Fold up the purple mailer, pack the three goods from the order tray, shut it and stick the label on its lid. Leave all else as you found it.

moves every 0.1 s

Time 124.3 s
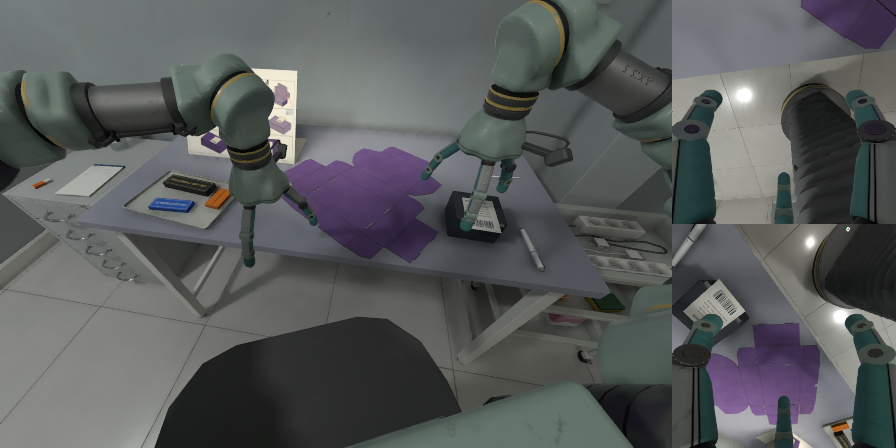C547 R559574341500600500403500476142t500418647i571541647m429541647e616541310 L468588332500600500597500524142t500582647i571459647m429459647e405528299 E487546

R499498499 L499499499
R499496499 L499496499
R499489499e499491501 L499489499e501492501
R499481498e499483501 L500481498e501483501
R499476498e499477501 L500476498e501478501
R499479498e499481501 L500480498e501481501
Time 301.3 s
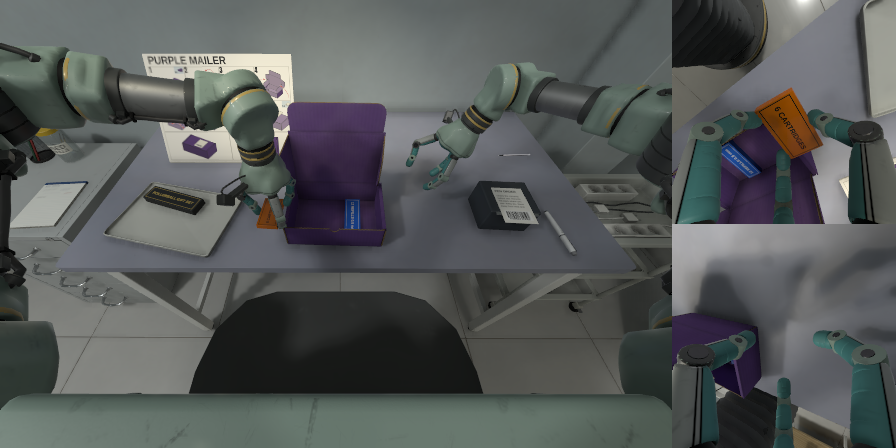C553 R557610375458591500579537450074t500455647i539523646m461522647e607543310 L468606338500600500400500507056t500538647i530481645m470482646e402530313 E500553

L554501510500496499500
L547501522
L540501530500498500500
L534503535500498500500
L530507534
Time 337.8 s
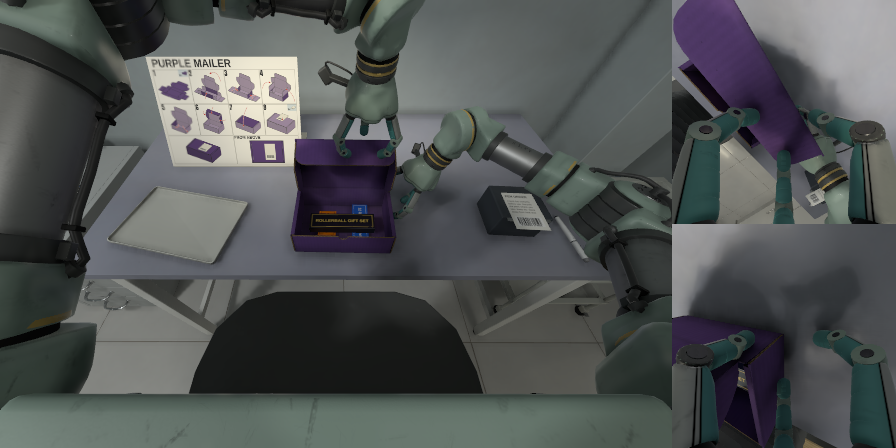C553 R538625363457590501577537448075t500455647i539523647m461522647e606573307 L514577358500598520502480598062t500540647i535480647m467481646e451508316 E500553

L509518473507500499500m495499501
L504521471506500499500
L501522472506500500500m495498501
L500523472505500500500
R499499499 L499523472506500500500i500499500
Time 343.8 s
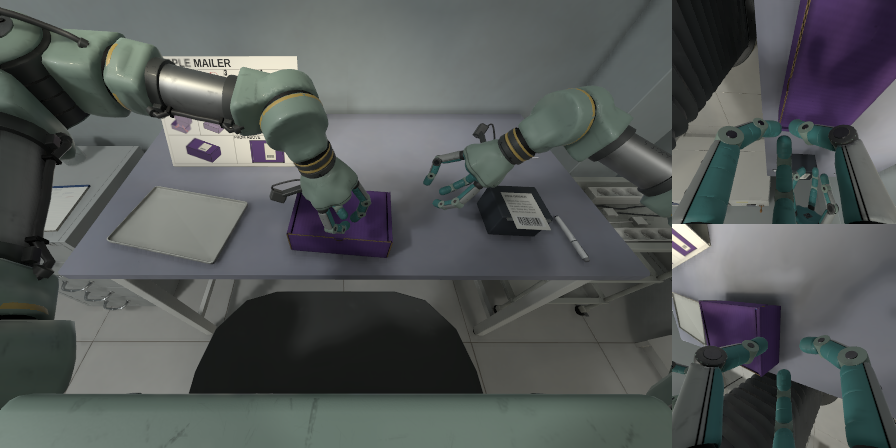C553 R556601349448584516568552448043t500470646i525514646m475515646e631564282 L505596326534594504445516582010t500515644i511494643m490494643e414529318 E500553

R509458454512500513500t500505499i492496498m508496498 L482483495492470482500t500487493i484509490m516509490e454516483
R509458454512500513500t500497501i504503502m496502502 L482483495492469482500t500501501i502499502m498499502
R508461456511500512500t500498501 L482483495492469483500t500497499i496502498m505502498
R505472469508500508500 L482484495492470483500t500506504i507495505m493495505
R502485484 L483484495492472483500
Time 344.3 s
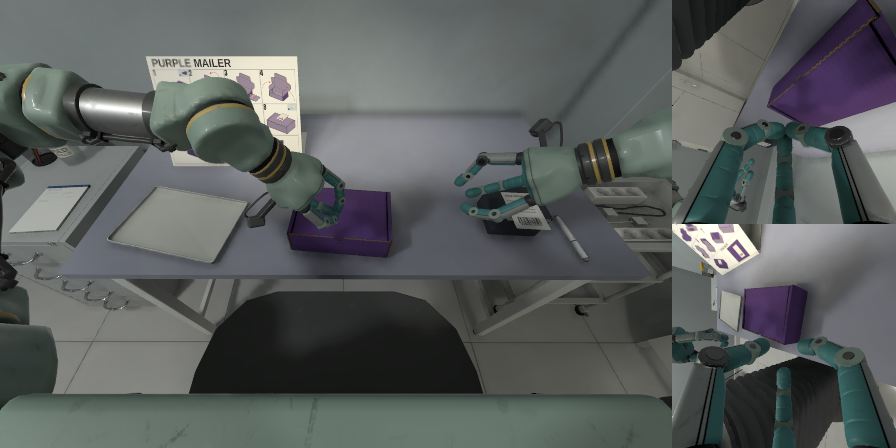C553 R560583331434569530556572459037t500473646i522513646m477513646e642556257 L498589325554583514423542548001t500510643i507497643m493497643e395536311 E500553

L488489497495480488500
L494494499497489493500
hold
Lm499499500
hold
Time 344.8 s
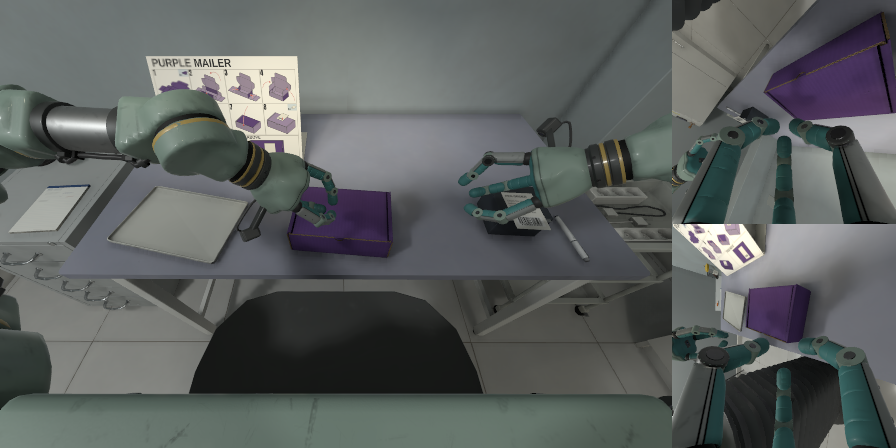C553 R561581329432567531554574460039t500472646i524514646m476513646e643555256 L495585324560577522421555527014t500515647i513493647m487493647e389540307 E500553

hold
hold
B497498498
B488493492
B474486484
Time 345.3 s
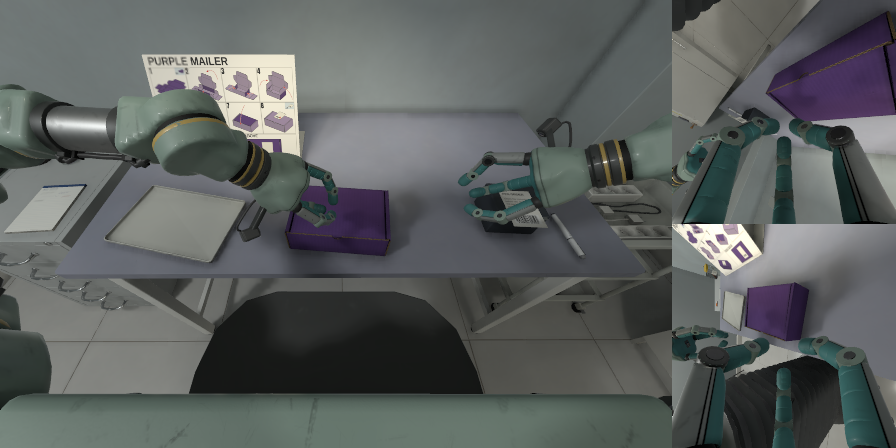C554 R561581328433567531555574460039t500472646i524514646m476513646e644555254 L495586324561577522421555527014t500515647i513493647m487492647e390539306 E500553

B460480476
L503496493 B450475470
B444472466
B442471465
B446473466
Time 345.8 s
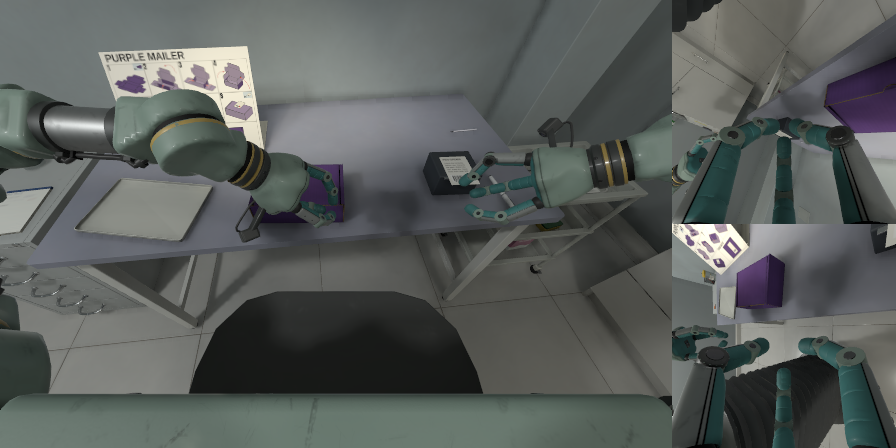C553 R561581329432566532554574460039t500472646i524514646m476513646e640555260 L495585324560577522421554528014t500515647i513493647m487492647e386539309 E500553

B454477471
B465483478
B478489487
hold
hold
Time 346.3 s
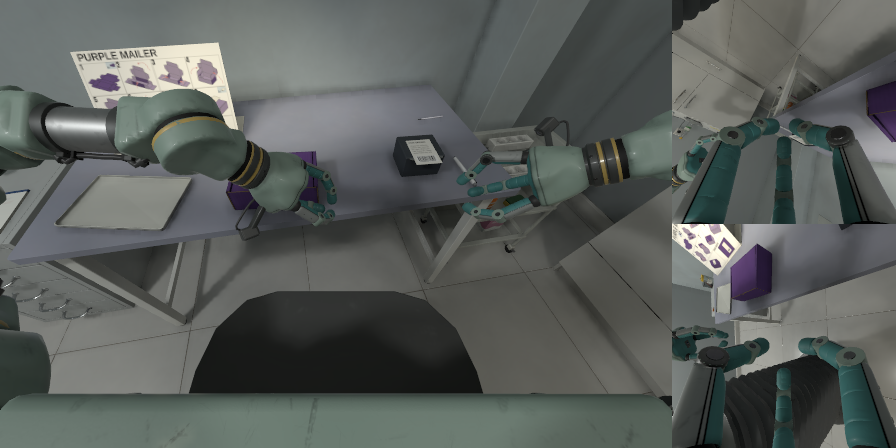C553 R560581330432566532554574460039t500472646i524514646m476513646e642556258 L494585325560577522421554527014t500515647i513493647m487492647e388540308 E500553

hold
hold
hold
hold
hold
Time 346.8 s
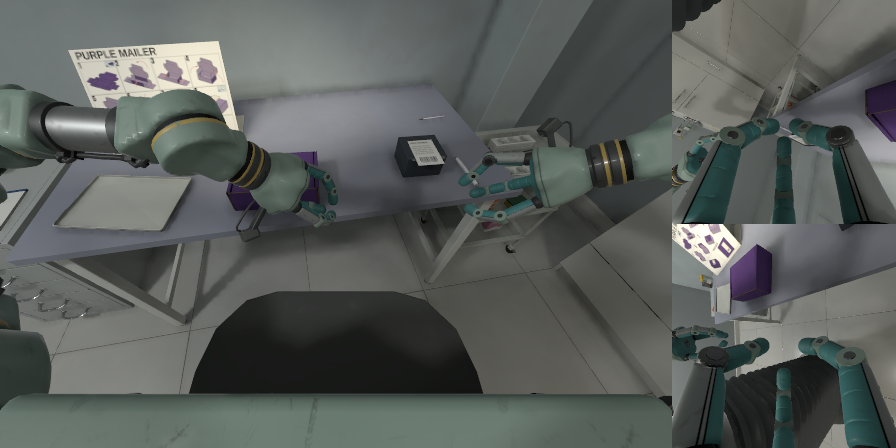C553 R561581329432567531554574460039t500472646i524514646m476513646e643555256 L495585324560577522421554527014t500515647i513493647m487492647e389539307 E500553

hold
hold
hold
hold
hold
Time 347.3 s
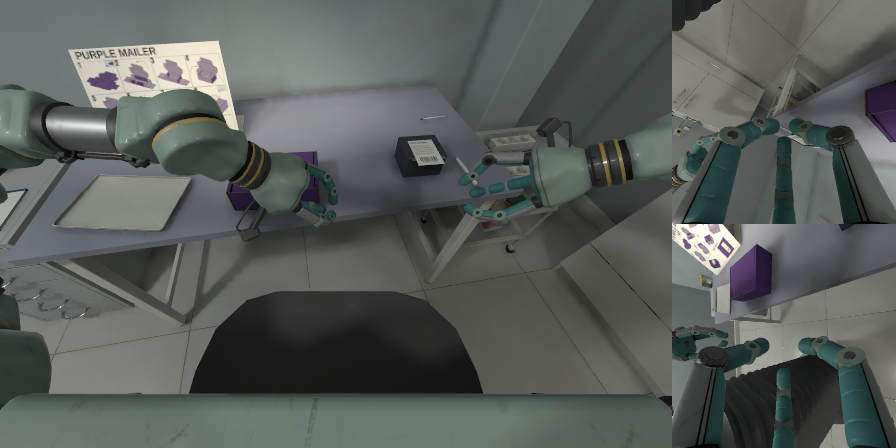C553 R561581329432567531554574460039t500472646i524514646m476513646e643555256 L495585324560577522421555527014t500515647i513493647m487492647e389540307 E500553

hold
R497498500500500501500
R494497501501499502500
R490496501502498504500
R486494502504497507500
